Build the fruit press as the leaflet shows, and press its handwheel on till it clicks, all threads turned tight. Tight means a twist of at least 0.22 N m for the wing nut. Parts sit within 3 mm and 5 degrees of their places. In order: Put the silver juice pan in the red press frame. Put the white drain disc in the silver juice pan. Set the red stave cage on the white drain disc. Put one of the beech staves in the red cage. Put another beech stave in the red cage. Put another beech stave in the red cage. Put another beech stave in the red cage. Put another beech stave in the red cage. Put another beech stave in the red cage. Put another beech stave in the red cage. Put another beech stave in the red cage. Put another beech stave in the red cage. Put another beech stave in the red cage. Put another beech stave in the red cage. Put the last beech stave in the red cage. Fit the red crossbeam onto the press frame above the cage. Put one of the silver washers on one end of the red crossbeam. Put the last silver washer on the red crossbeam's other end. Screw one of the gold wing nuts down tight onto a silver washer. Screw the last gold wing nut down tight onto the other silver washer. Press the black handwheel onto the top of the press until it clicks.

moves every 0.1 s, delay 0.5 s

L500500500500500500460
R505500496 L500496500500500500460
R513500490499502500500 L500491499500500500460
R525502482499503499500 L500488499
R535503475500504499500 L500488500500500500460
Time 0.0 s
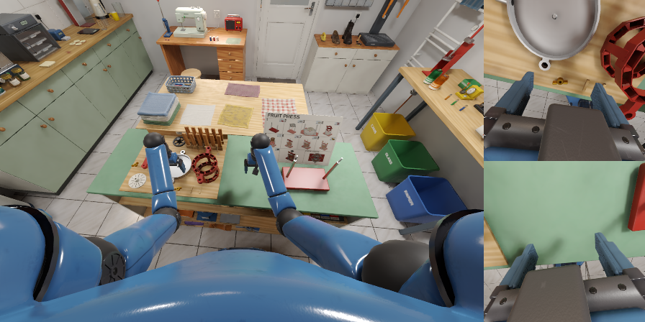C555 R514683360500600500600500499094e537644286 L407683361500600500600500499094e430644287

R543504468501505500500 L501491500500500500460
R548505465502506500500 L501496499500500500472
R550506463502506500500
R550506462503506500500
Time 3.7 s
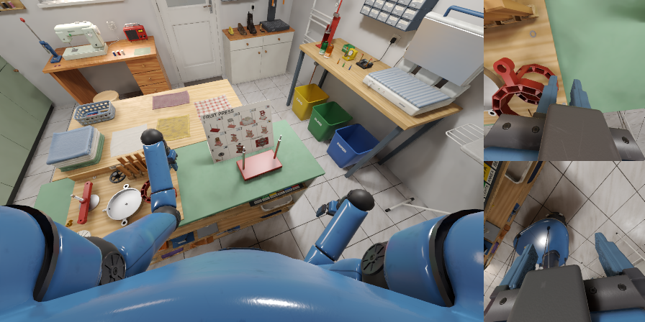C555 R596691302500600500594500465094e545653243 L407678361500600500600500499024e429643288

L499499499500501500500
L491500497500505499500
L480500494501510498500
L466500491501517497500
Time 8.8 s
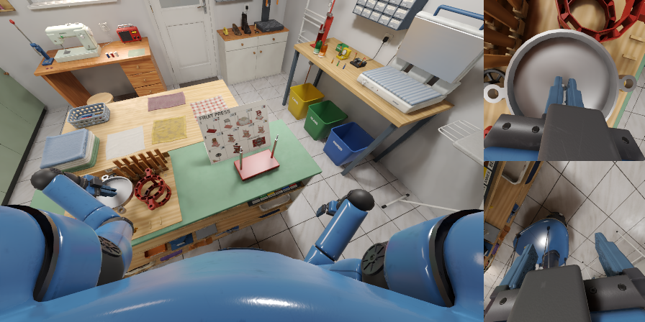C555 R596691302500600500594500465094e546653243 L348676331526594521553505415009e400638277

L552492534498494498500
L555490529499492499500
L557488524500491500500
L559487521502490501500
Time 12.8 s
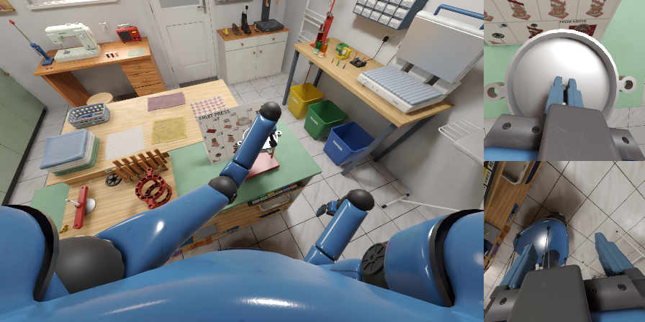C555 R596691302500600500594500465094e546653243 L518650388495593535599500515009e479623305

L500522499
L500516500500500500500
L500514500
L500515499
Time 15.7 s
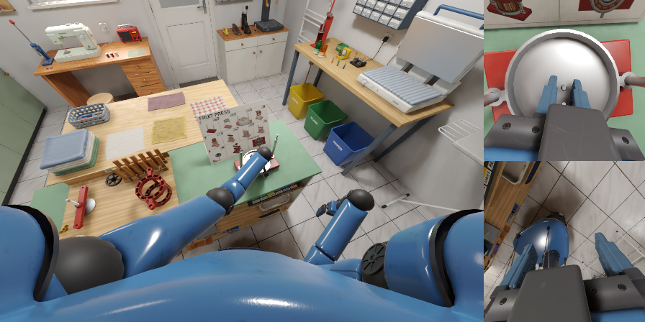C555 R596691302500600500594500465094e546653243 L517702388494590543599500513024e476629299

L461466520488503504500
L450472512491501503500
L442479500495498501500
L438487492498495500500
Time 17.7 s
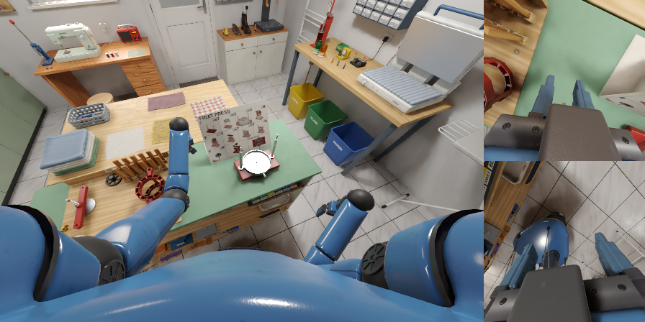C555 R596691302500600500594500465094e546653243 L410677384477597512579511561033e434637300

L447506466505489502503
L448509465505488502500
L451510462505488502505
L454513458503488501500
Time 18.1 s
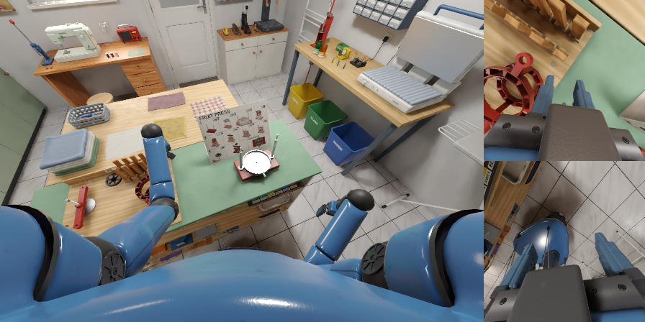C555 R596691302500600500594500465094e546653243 L385675371476596512566508574033e426641292

L456515456501489500500
L458515454500489500500
L461514452500489500500
L462513450500489500500
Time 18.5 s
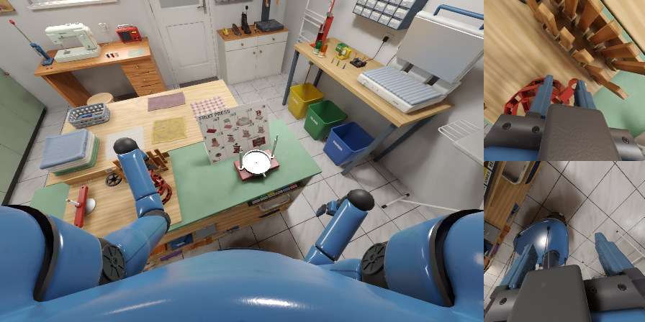C555 R596691302500600500594500465094e546653243 L362679355471595514552503585038e420644282

L462513450500489500500
L463513449500489500500
L464512449500489501500
L464512448500489501500
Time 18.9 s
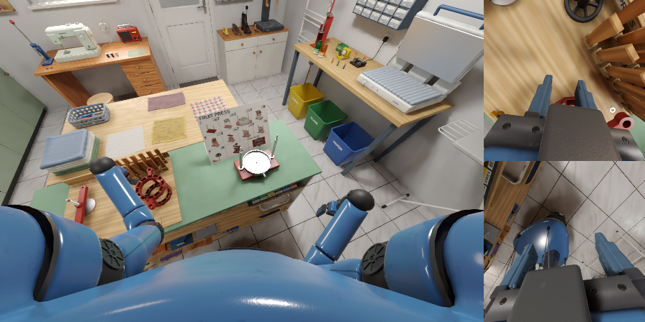C555 R596691302500600500594500465094e546653243 L344685335470595510537501593038e417646274

L465511448500490501500
L465511447500490502500
L466511448500490502500
L469511453500491501500
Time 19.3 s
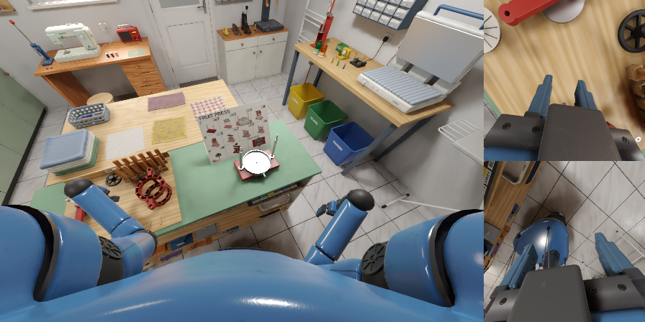C555 R596691302500600500594500465094e546653243 L327691313469595506521501598038e412646267

L473510459500492501500
L480508471500494501500
L487506482500496501500
L493502492
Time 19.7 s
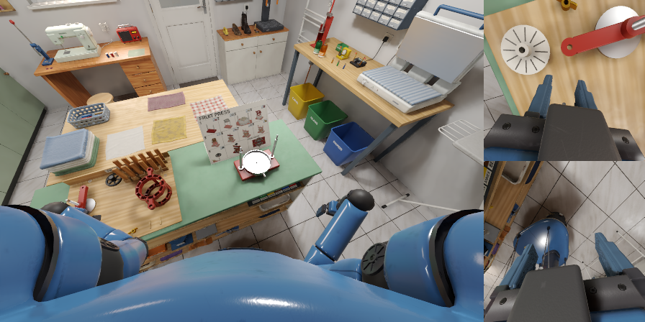C555 R596691302500600500594500465094e546653243 L312696290467594501505500600038e406645262

hold
L501499500500500500500
hold
hold
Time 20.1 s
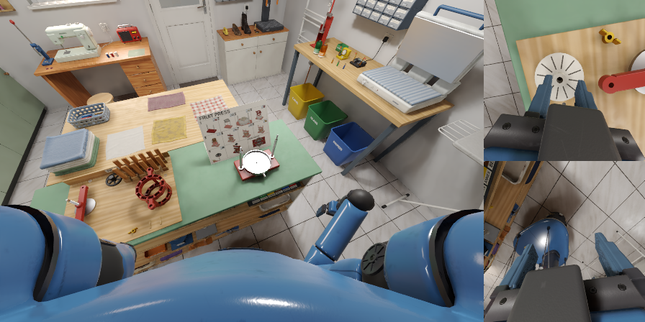C555 R596691302500600500594500465094e546653244 L302700276466594499496500600038e400643259

hold
hold
L500500501
hold
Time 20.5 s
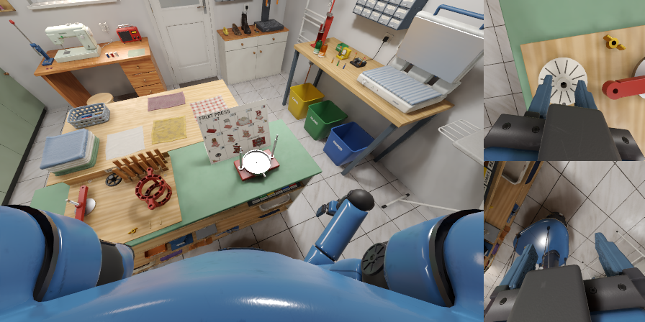C555 R596691302500600500594500465094e546653243 L302700275466594499496500600038e400643258

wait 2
L501507501
L501514501
L501516500
L500513500
L500508500
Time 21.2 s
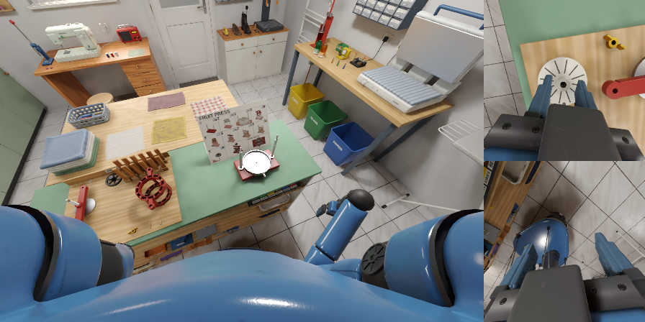C555 R596691302500600500594500465094e546653243 L302701276466594499496500600038e400643258

hold
hold
L500499500500500500462
hold
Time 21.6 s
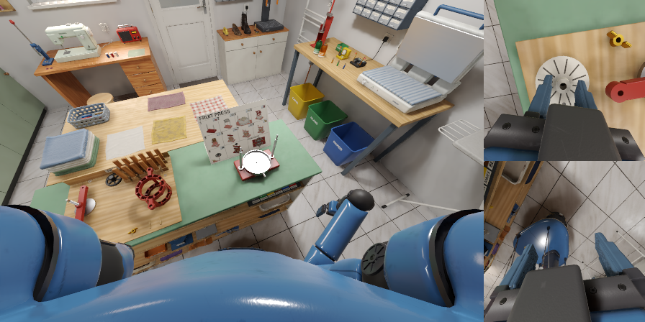C555 R596691302500600500594500465094e546653243 L302706276466594499496500600038e400642259

hold
hold
hold
hold
hold
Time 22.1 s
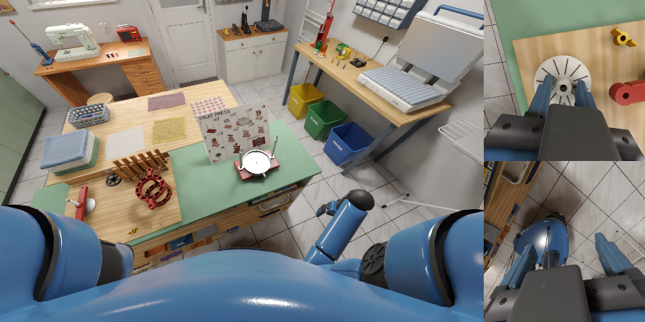C555 R596691302500600500594500465094e546653243 L302707276466594499496500600038e399642259

hold
L502490500
L505479501
L515473506498502499500
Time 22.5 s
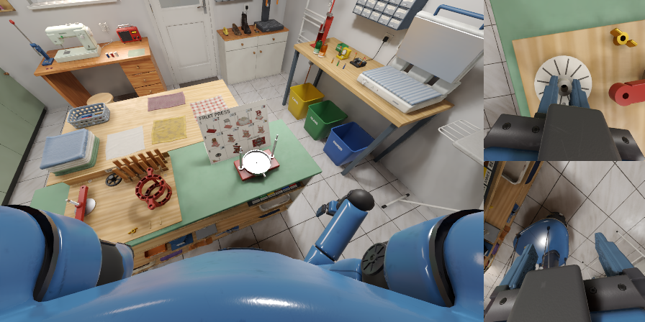C555 R596691302500600500594500465094e546653243 L302707276466594499496500600022e400642259

L526470513497504498500
L534471526498506498500
L539475539499508498500
L541479547500509498500
L541482549500509498500
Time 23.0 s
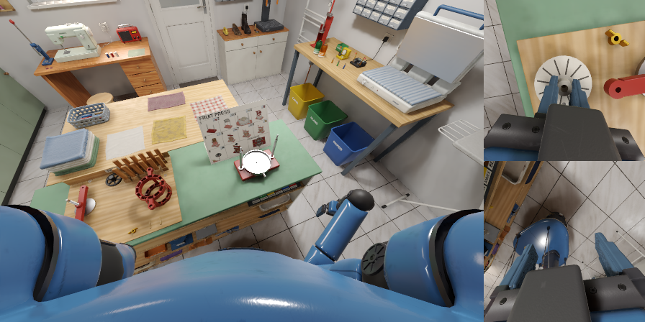C555 R596691302500600500594500465094e546653243 L305700277466594498497501600022e403644259

L541483549500509497500
L541484549500509497500
L542484548499509497500
L544483547499509497500
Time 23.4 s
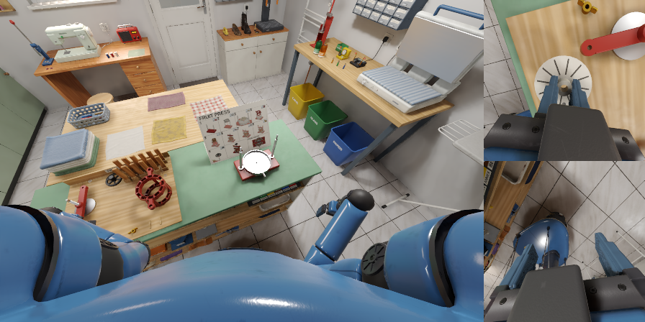C555 R596691302500600500594500465094e546653243 L321689292468595500508503600022e412647261

L545483546499510497500
L546485545498510497500
L548487545498510497500
L549489544498511497500
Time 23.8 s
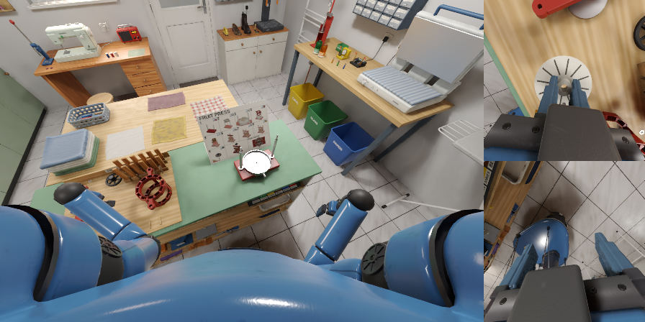C555 R596691302500600500594500465094e546653243 L339681313472596503522504598022e418648266

L550492542498512498500
L551494541499513498500
L553495541500513498500
L554497540501514499500
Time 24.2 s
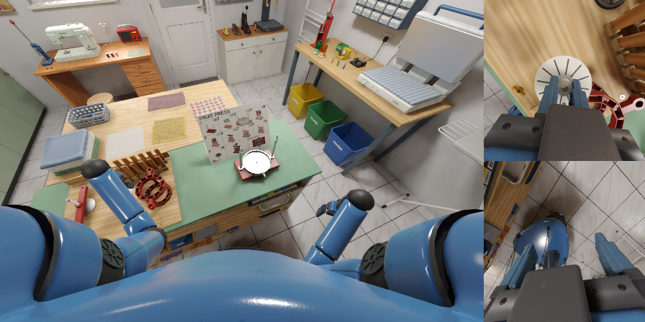C555 R596691302500600500594500465094e546653243 L359675333476597504536505593022e421647273

L554499539502516500500
L555500538503516499500
L556501536503516499500
L556502534503516499500
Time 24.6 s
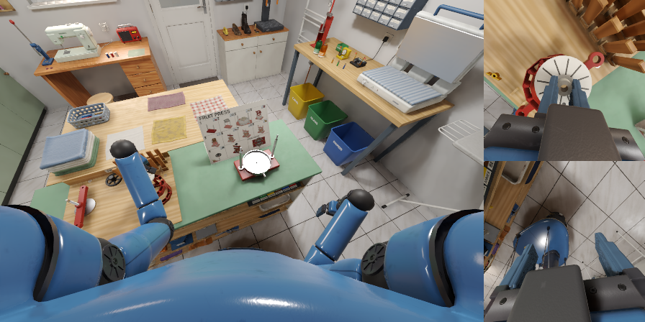C555 R596691302500600500594500465094e546653243 L379672348478597506551506586022e425646279

L557504533504516498500
L559505532504516498500
L560505530503516498500
L561505528502516497500
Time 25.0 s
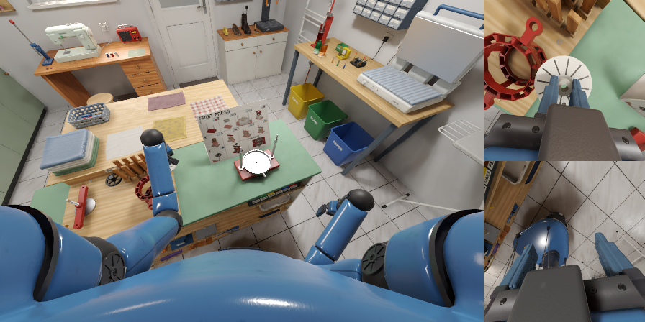C555 R596691302500600500594500465094e546653243 L406672367481597514571504570022e433645286

L561505525502515497500
L562504523502514498500
L563503520501514499500
L564502517501514500500
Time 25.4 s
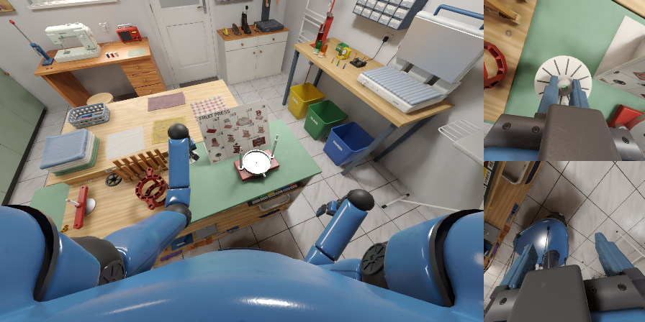C555 R596691302500600500594500465094e546653243 L428673379487597521584500554022e438643290

L564501514501514501500
L564501511501515502500
L563504509500515503500
L562509507500514503500
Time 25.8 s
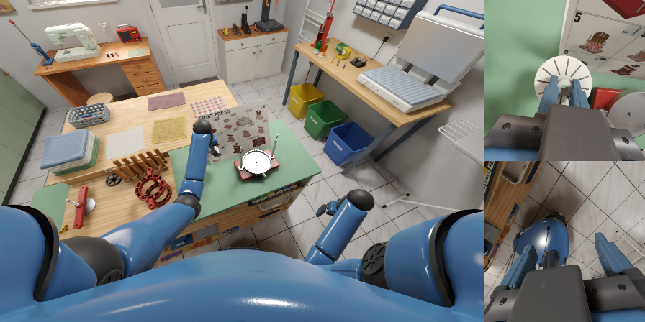C555 R596691302500600500594500465094e546653243 L459676391495597525595496531022e449638299

L561516502500513503500
L557523496500512502500
L546526487503509500500
L534526480506506498500
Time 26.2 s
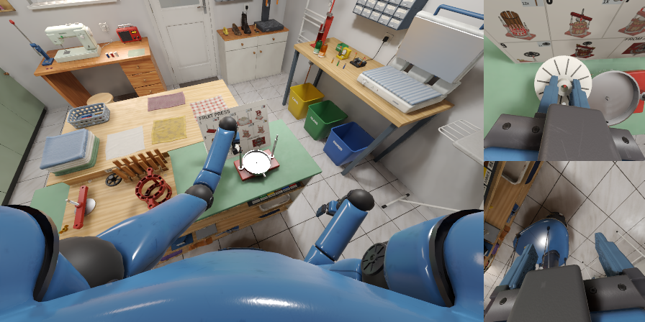C555 R596691302500600500594500465094e546653243 L487677396498596527600500509022e461630306

L521522480506503497500
L512514486504502497500
L505506493502501498500
hold
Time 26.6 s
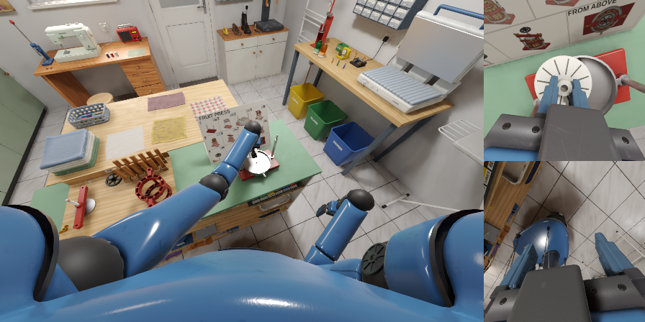C555 R596691302500600500594500465094e545653243 L511686394499596528600503492022e473624307

hold
hold
hold
hold
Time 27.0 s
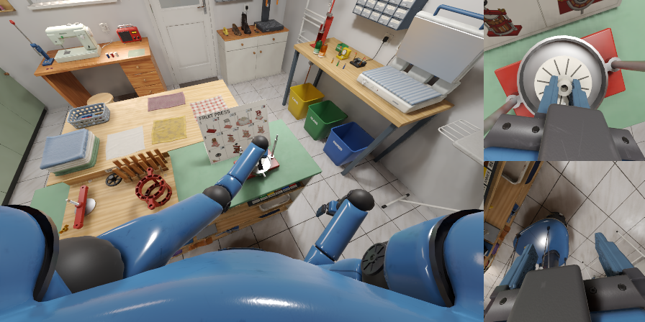C555 R596691302500600500594500465094e546653244 L518693388504594534599500488022e474629301

hold
hold
L500506499
L500513499500499500500
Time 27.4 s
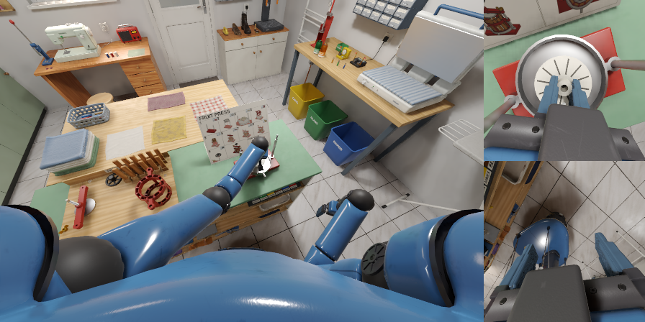C555 R596691302500600500594500465094e546653243 L518693388504594534599500489022e473630300

L500514499
L500511499
L500510499
L500510500
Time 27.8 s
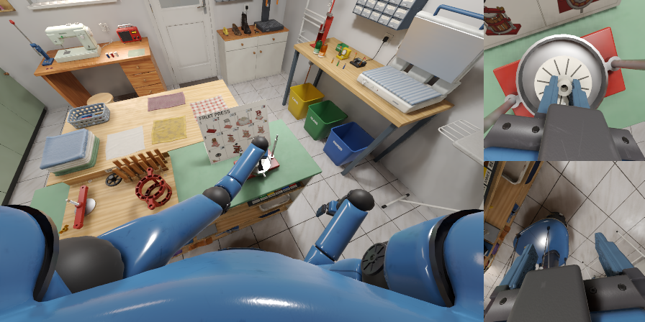C555 R596691302500600500594500465094e546653243 L518694388504594534599500489022e474630300

L500506500
hold
hold
L499502500499500500516
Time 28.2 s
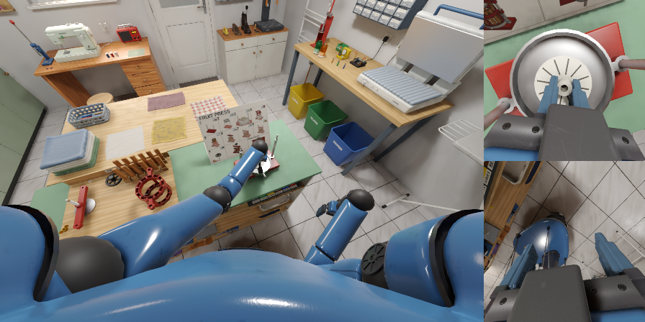C555 R596691302500600500594500465094e546653243 L518700387504594534599500490022e474629301

hold
hold
L500500500
hold
hold
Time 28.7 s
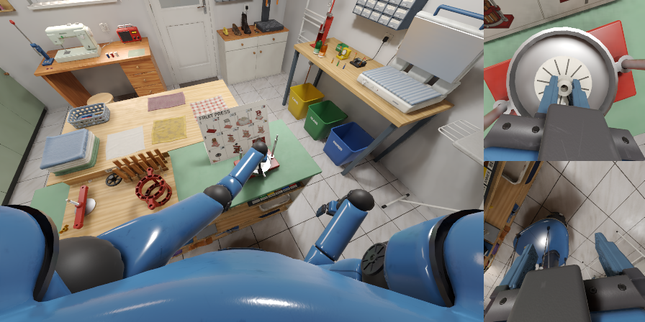C555 R596691302500600500594500465094e546653244 L518701388504594534599500490022e474628302

L500494500
L500485500
L497478502498500501500
L493475505495500501500
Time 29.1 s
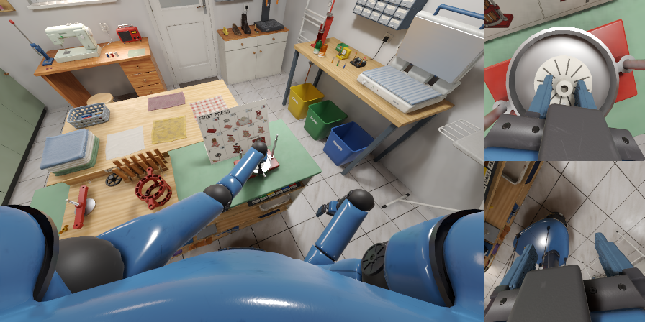C555 R596691302500600500594500465094e546653243 L518702388504594534599500490038e474628302

L484473510491500502500
L472471513487499502500
L460471511487497501500
L449475505491494500500
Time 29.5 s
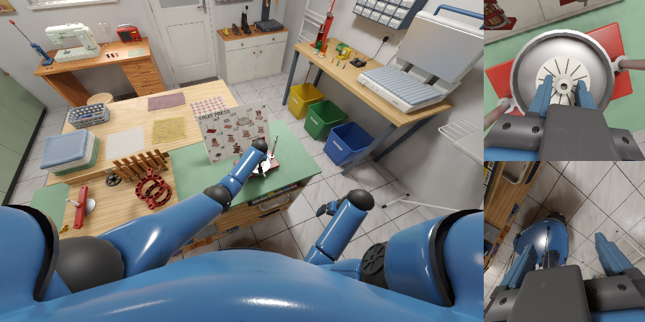C555 R596691302500600500594500465094e546653243 L517696388503595532599500490038e474629302

L442480498495492499500
L439487491497491498500
L439493485498491499500
L441496479499493500500
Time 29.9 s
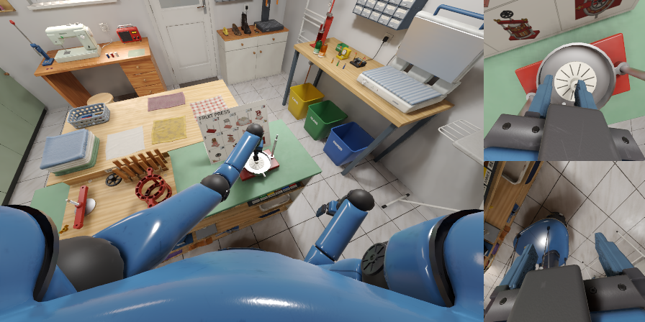C555 R596691302500600500594500465094e545653243 L506684392501599517600501491038e471622310

L443498475499494500497
L443500472500494501500
L444501470501494501500
L444501469501495501500
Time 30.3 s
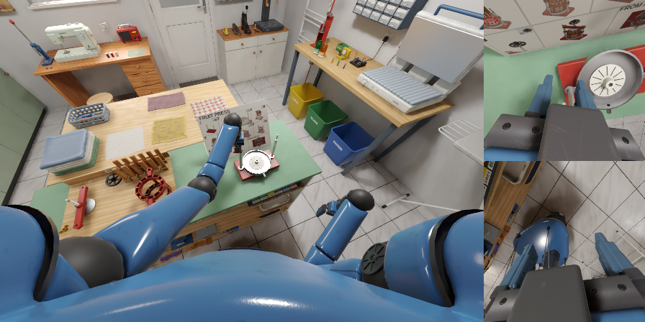C555 R596691302500600500594500465094e546653243 L480677390501599511600498504038e458630307

L444500469501495502500
L444500468501494502500
L445501468501494502500
L445501468501494502500
